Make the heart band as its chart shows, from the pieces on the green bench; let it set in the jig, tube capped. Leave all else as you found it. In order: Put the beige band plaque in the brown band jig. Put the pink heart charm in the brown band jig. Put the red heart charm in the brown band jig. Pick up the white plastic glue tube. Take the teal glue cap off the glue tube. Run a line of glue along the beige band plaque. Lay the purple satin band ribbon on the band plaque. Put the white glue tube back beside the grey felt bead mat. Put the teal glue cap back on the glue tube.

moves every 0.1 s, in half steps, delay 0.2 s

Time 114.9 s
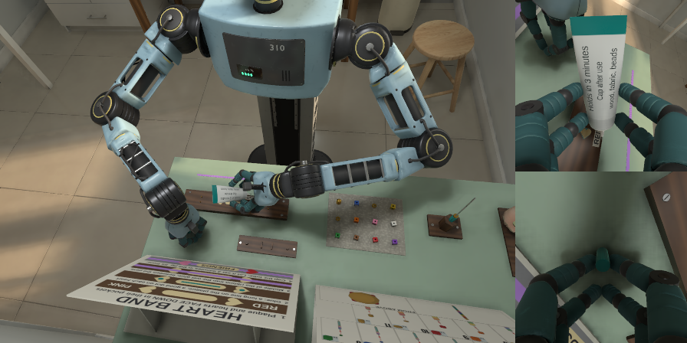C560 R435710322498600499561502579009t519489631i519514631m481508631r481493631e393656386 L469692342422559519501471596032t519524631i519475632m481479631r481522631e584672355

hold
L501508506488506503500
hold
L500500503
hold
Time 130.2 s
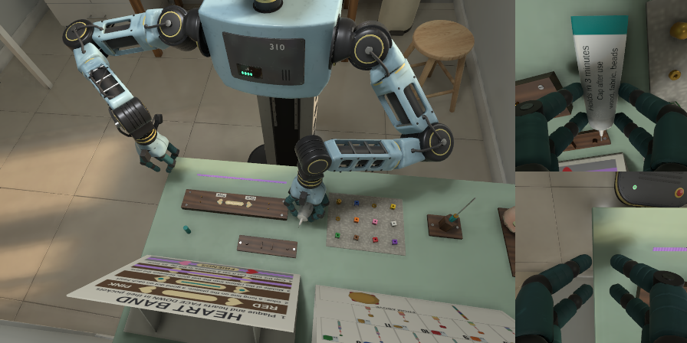C560 R412699373500600500599500486018t519483631i519517631m481517631r481483631e370638437 L513708334495599485593499462032t519524631i519475631m481479631r481522631e587675361

L503512503
hold
hold
hold
R506500499 L502500501t500498499i500504499m500502499r500498499
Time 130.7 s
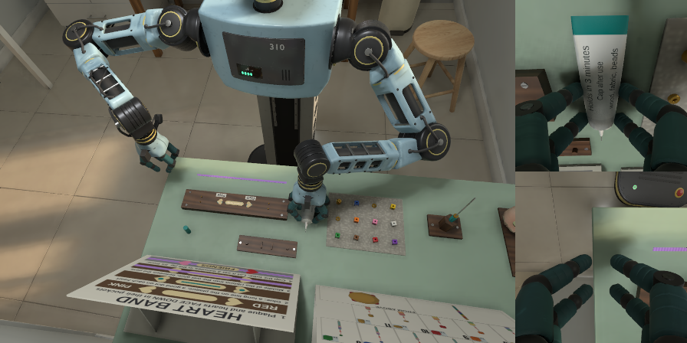C560 R412699373500600500599500486018t519483631i519517631m481517631r481483631e370638437 L514712334497599483598499480032t519524631i519475631m481479631r481522631e587677364

R511500499 L502496501t500499500i500501500m500501500r500499500
R517500498 L502480501t500501500i500499500m500499500r500501500
R520500498 L500462503500502500500t500503500i500497500m500497500r500503500
R521500496 L496446512500516497500t500505500i500495500m500495500r500505500e490484474
R524502496 L490442522499534494500t500507500i500493500m500490500r500509500e491468460
R528502494 L482452535500554490500i500495500e496450448
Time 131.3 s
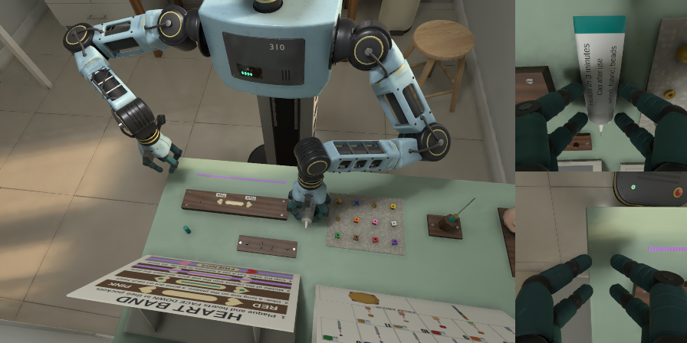C560 R414699372500600500599500486018t519483631i519517631m481517631r481483631e370639435 L514709334497599483598499479036t519526631i519473631m481477631r481524631e587677363

R531502494 L480464541503570487500t500492500i500508500m500506500r500495500e497440443
R533504493 L478476544504586485500t500488500i500513500m500513500r500488500e495432442
R536504493 L479484545505598484500t500488500i500513500r500488500e494426444
R539506493 L481488543505606484500t500497499i500504499m500504499r500496499e489438453
R539506493 L481492543507610485500t500497500i500504500m500503500r500496500
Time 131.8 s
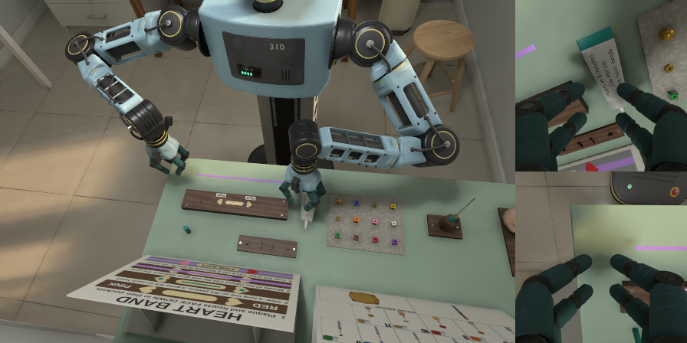C560 R420700371500600500599500486018t519483631i519517631m481517631r481483631e371643430 L510700341498599485580492441028t519522631i519477632m481478632r481522631e585668354

R539506493 L481494543507612485500t500498499i500503499m500504499r500497499
R539506493 L479496542506614487500t500498500i500502500m500502500r500498500
R536506493e510518465 L479498542504614488500t500498499i500503499m500503499r500498499
R535508492 L480500541504614488500t500499500i500501500m500499500r500500501
R531508494 L480502541506612489500m500499500
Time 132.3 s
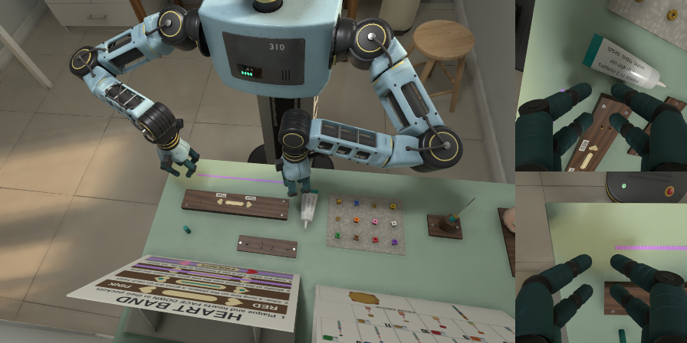C560 R427701369499600500599501486018t519483631i519517631m481517631r481483631e372648423 L506699349499599489515490402018t519517631i519483631m481484631r481517631e582659346

R529506495 L480504538506612489500i500499500
R525506497 L480506538506612492500
R522508498 L482506539506614492500
R520508498 L482508539505614494500r500500499
R517508498 L483510537505614494500
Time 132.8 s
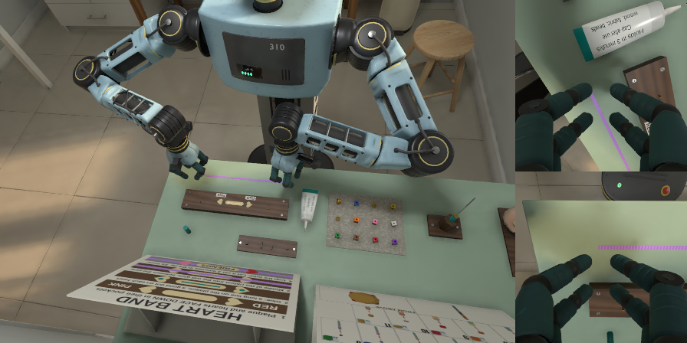C560 R433703368500600500599501486018t519483631i519517631m481517631r481483631e374652417 L502700357499600494440495420017t519516631i519483631m481483631r481517632e576658343

R515508497 L482514535505612497500
R512508497 L484518533505610497500
R508510499 L486524530507600498500
R507508501 L488528524506584499500
R504506501 L493522515503556500500
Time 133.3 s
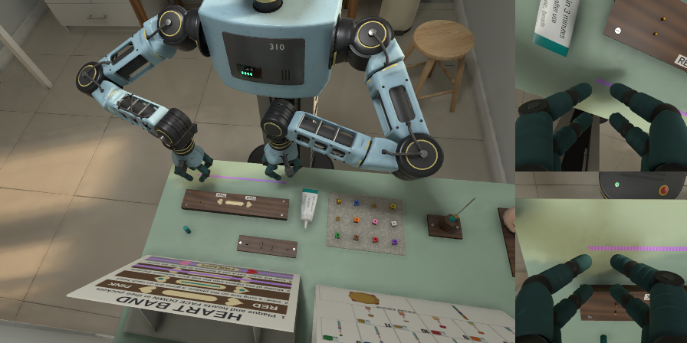C560 R436705367500600500599500486018t519483631i519517631m481517631r481483631e376654414 L498703364500600498401500485017t519516631i519483631m481483631r481517631e570657340

hold
hold
hold
hold
hold
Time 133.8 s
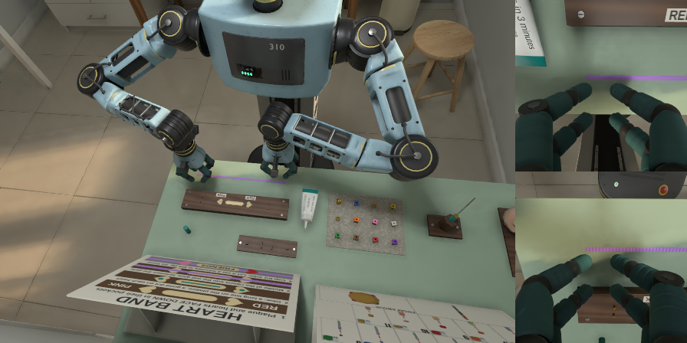C560 R437706367500600500599500486018t519483631i519517631m481517631r481483631e376655413 L497706367500600500401500516017t519516631i519483631m481483631r481517631e568657340

R500508503500502500500 L502508501
R499518502 L502518501
R499526502500504500500 L502526501
R500530500 L502528501
R502526501 L502526501
R502522501 L502524501
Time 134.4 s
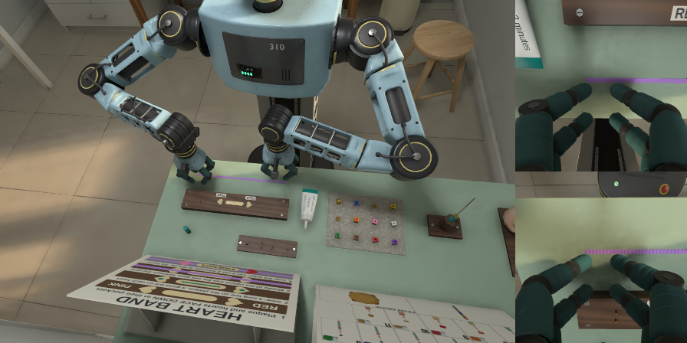C560 R436709367500600501599500484018t519483631i519517631m481517631r481483631e377655414 L497709367500600500401500516017t519516631i519483631m481483631r481517631e568658340

R502518501 L502518501
R502514501t500505499i500496500m500496500r500504500 L500514503t500496500i500504500m500505500r500496500
R504508501t500505499 L499508502
R507504501t500505500i500496500m500495500r500504500 L495504503t500496500i500504500r500496500
R510502500t500504500i500496500m500496500r500504500 L493502502t500496500i500504500m500505500r500496500
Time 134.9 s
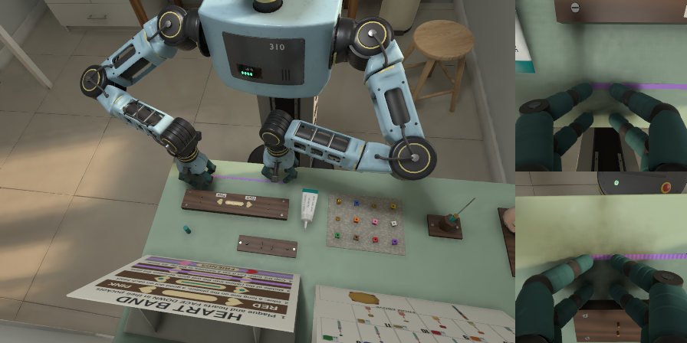C560 R436713367500600500599500484014t519486631i519516631m481515631r481485631e377657414 L497713367500600500401500516013t519514631i519484631m481485631r481515631e569659341

R510502500t500504500m500496500r500504500 L490502502t500496500i500504500r500496500
R510502500t500504500i500496500m500496500r500504500 L490502502t500496500i500504500m500505500r500496500
R510502500t500504500m500496500r500504500 L490502502t500496500i500504500m500505500r500496500
Rt500504501i500497501m500496501r500504501 Lt500496500i500504500r500496500
Rt500504501i500497501m500496501r500504501 Lt500496500i500504500m500504500r500496500
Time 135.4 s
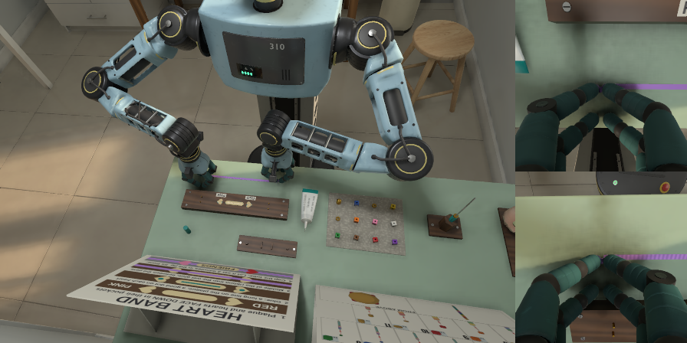C560 R438713366500600500599500484001t519492631i519510630m481509631r481490631e378658413 L495713367500600500401500516001t519508631i519490631m481491631r481510631e567660341

Rt500505500i500496500m500496500r500505500 Lt500496500i500505500m500505500r500496500
Rt500501499i500494499m500494499r500506499 Lt500495500i500501500m500505500r500495500
Ri500493499m500494499r500507499 Lt500499500m500506500r500495500
Rt500505498i500495498m500495498r500506498 Lm500506499r500494499
Rt500510497i500491496m500490495r500511495 Lt500495498i500507497m500506497r500494497
Rt500513495i500487493m500486492r500515492 Lt500492496i500512495m500511494r500489494
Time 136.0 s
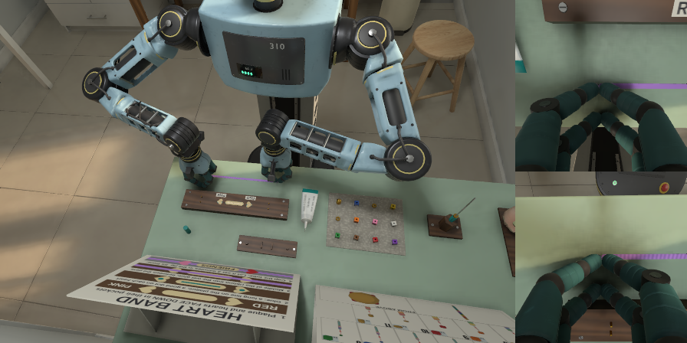C560 R439713366500600500599500484000t519493632i519508632m481506632r481493632e378658413 L495713367500600499401500516000t519505632i519490632m481494632r481507632e566660340

R503502500i500485493m500485492r500515492 L500502500t500489495i500516493m500516492r500485492
R503496500r500515492 L502496501m500516492
R501486498 L500486500i500516493
R501474496 L501474496
R499464492 L500464490
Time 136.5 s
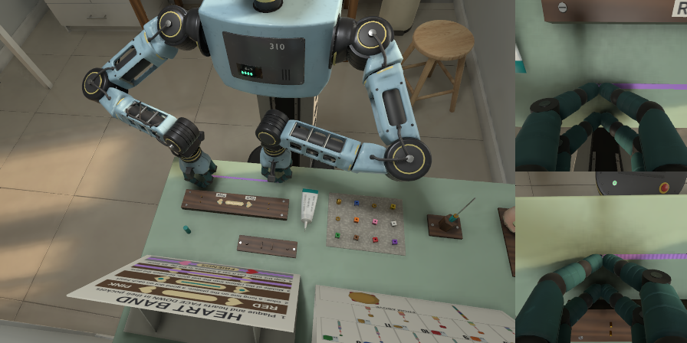C560 R439713366500600501599500484000t519495632i519509632m481505632r481494632e378658412 L495713367500600500401500516000t519505632i519490632m481495632r481506632e566660340

R498458483 L499458482
R494456472 L497458472
R494458459 L496458461
R492462450t500511495 L494462449
R491466441 L494466441
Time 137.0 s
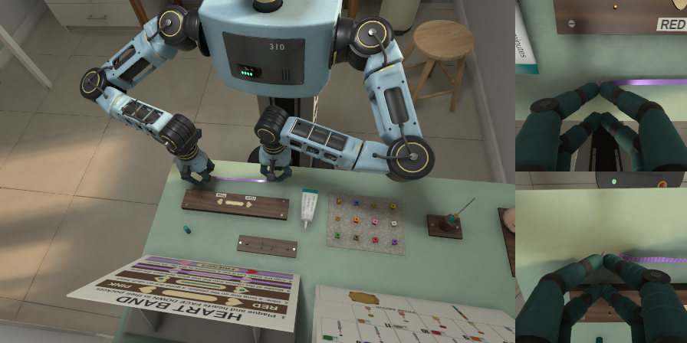C560 R438706364500600500599500484000t519495632i519509632m481505632r481494632e378657410 L494706364500600499401500516000t519505632i519490632m481495632r481506632e566657339

R492472437 L492472437
R492480437 L490480436
R492488443i500484492 L491488441
R492496453 L493496451
R493502464 L495502465
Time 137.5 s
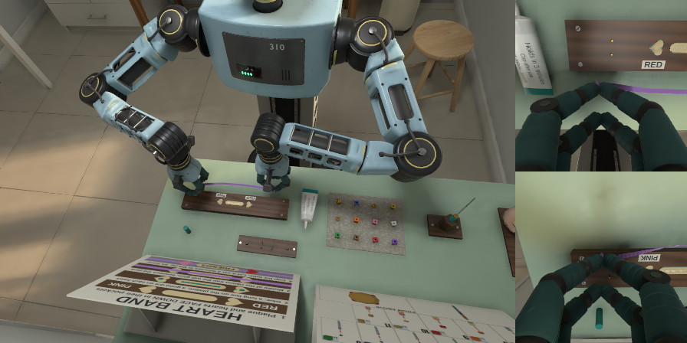C560 R436700352500600501599500484000t518495632i519509632m481505632r481494632e381655403 L493700353500600500401500516000t519505632i519490632m481495632r481506632e567652338

R496506476 L498506478
L499506489
R501504496 L499504494
hold
R500500500
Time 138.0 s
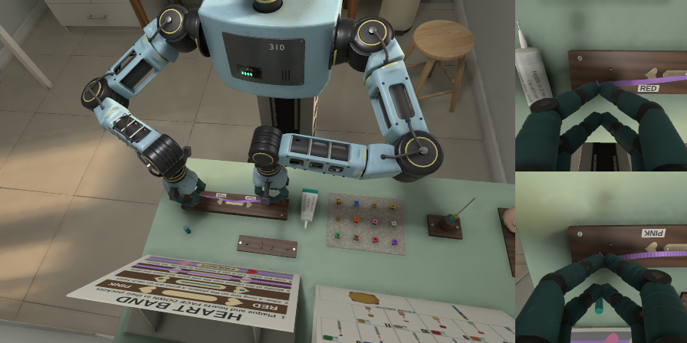C560 R435700345500600501599500484000t518496632i519510632m481505632r481494632e383656400 L491700345500600500401500516000t519505632i519490632m481495632r481506632e567651337

hold
hold
hold
hold
hold
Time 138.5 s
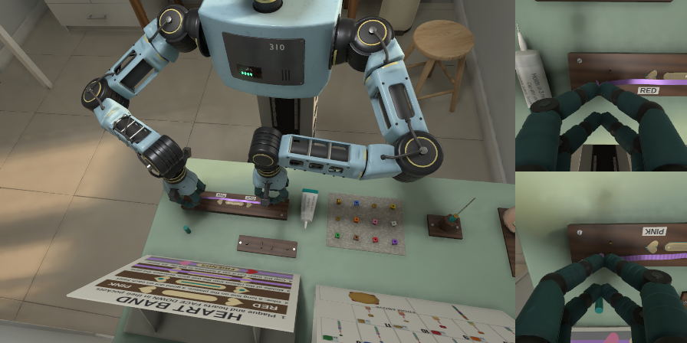C560 R435701344500600500599500484000t518496632i519510632m481505632r481494632e383656399 L491701345500600500401500516000t519505632i519490632m481495632r481506632e567651337

hold
hold
hold
hold
hold
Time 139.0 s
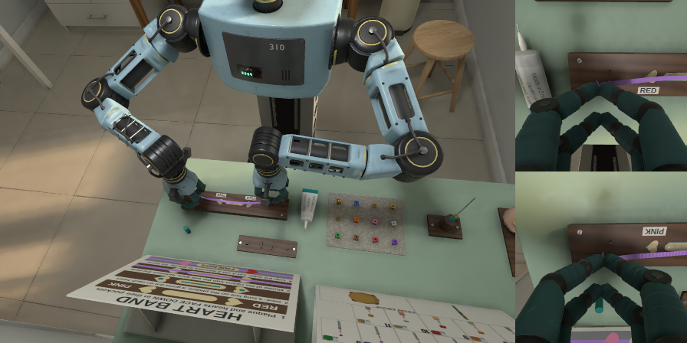C560 R435701344500600500599500484000t518496632i519510632m481505632r481494632e383656399 L491701345500600500401500516000t519505632i519490632m481495632r481506632e567651337

hold
R500500503
L504500501
R499498502
R499498502
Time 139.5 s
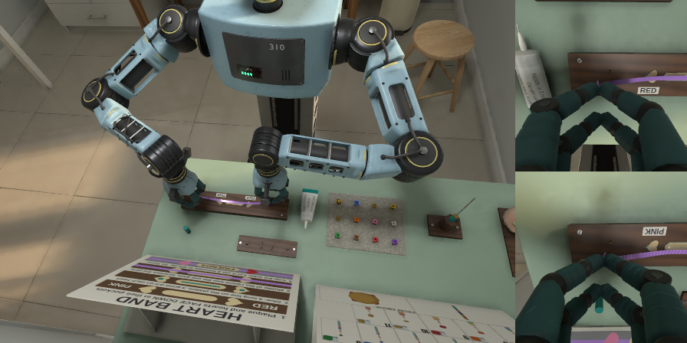C560 R435701344500600500599500484000t518496632i519510632m481505632r481494632e383656399 L491701345500600500401500516000t519505632i519490632m481495632r481506632e567651337

hold
hold
hold
hold
hold
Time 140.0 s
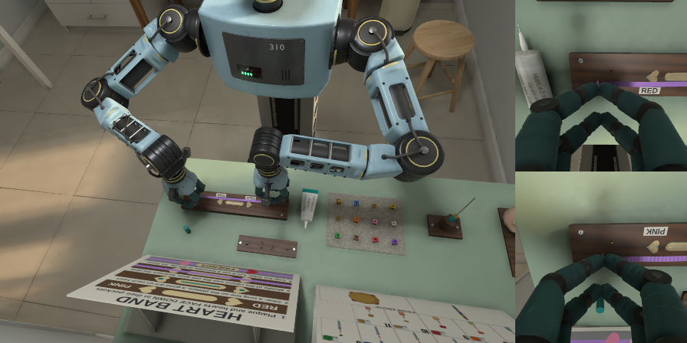C560 R434701344500600500599500484000t518496632i519510632m481505632r481494632e383656400 L492701345500600500401500516000t519505632i519490632m481495632r481506632e567651337

hold
hold
hold
L502498501
R500500503 L503498503
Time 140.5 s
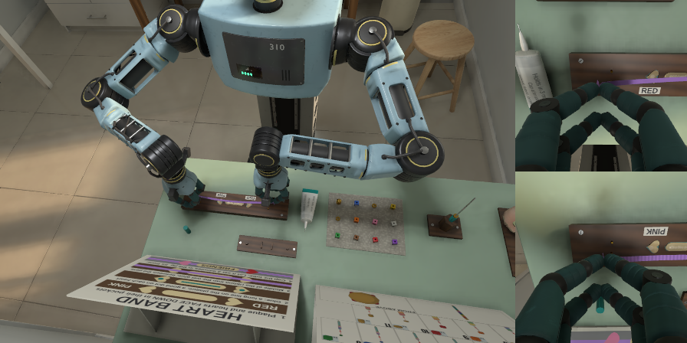C560 R434701344500600500599500484000t518496632i519510632m481505632r481494632e383656400 L492701345500600500401500516000t519505632i519490632m481495632r481506632e567651337

hold
hold
hold
hold
hold
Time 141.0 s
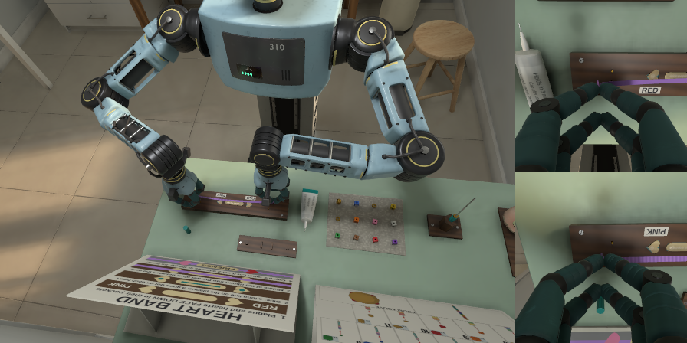C560 R434701344500600500599500484000t518496632i519510632m481505632r481494632e383656400 L492701345500600500401500516000t519505632i519490632m481495632r481506632e568651337

hold
hold
hold
hold
hold
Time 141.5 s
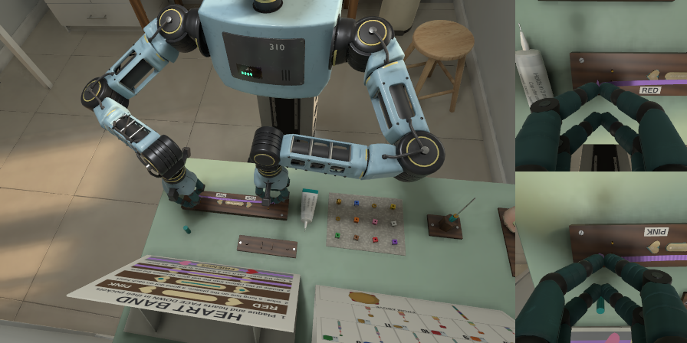C560 R434701344500600500599500484000t518496632i519510632m481505632r481494632e383656400 L492701345500600500401500516000t519505632i519490632m481495632r481506632e568651337

hold
hold
hold
hold
hold
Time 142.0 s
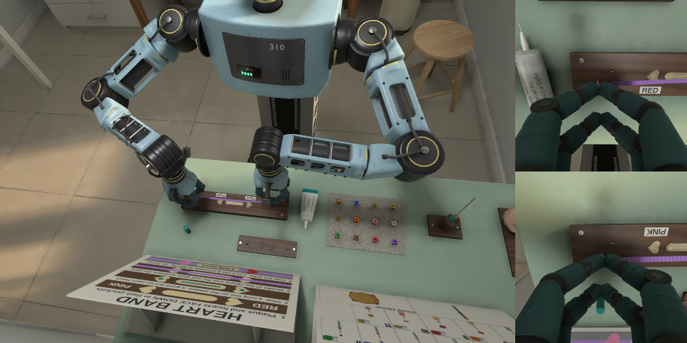C560 R434701344500600500599500484000t518496632i519510632m481505632r481494632e383656400 L492701345500600500401500516000t519505632i519490632m481495632r481506632e568651337

hold
hold
hold
R500504503 L502506501
R501512506 L502514501
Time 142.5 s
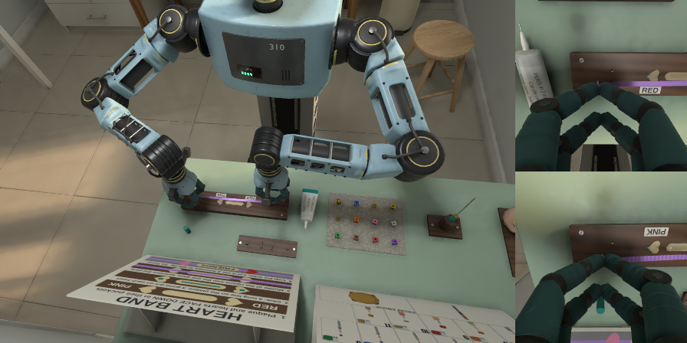C560 R434701344500600500599500484000t518496632i519510632m481505632r481494632e383656400 L492701345500600500401500516000t519505632i519490632m481495632r481506632e568651337

R501520506 L502522501
R502528504 L502528501
R500530503 L503530503
R500528503 L503530503
R502524501 L502526501
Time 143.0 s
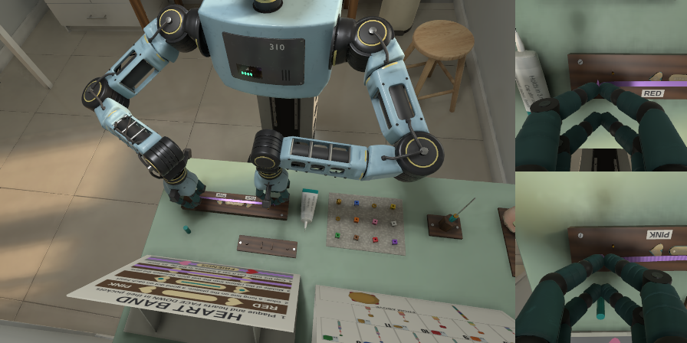C560 R434703345500600500599500484000t518496632i519510632m481505632r481494632e383657401 L492703345500600500401500516000t519505632i519490632m481495632r481506632e568652338

R502520501 L500520503
hold
L502506501
L502502501
hold
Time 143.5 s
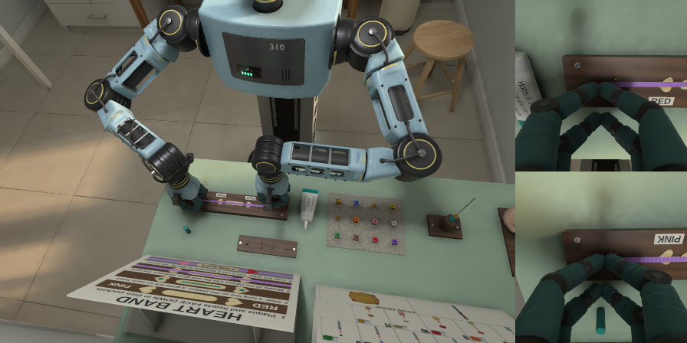C560 R434708345500600500599500484000t518496632i519510632m481505632r481494632e383658401 L492709345500600500401500516000t519505632i519490632m481495632r481506632e568654339

hold
hold
hold
hold
hold
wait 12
